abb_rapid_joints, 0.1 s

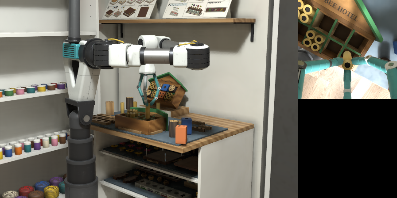R joints 91 55 -81 137 -85 96 -17, 298 -146 993, 1 0 -100, 17 -99 0, 17, tips 0 -15 198, 13 8 199, -12 7 199. Torso joints 356. Base. Camera -899 -1743 1370, 59 79 -18, 80 -60 0
MoveAbsJ [91.1,54.5,-81.1,136.9,-85.2,95.9,-17.0], vmax, fine, tool0;
g_MoveTo 16.9;
Set_thumb [0.0,-15.5,198.4];
Set_index [13.3,8.0,198.9];
Set_middle [-11.8,6.8,198.8];
Set_torso [356.1];
Set_base [0.0,0.0,0.0];

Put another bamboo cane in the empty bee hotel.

MoveAbsJ [88.4,54.8,-83.4,137.9,-90.3,93.6,-16.3], vmax, fine, tool0;
g_MoveTo 2.2;
Set_thumb [0.0,-6.2,195.3];
Set_index [1.1,0.3,193.6];
Set_middle [1.0,-0.7,193.4];
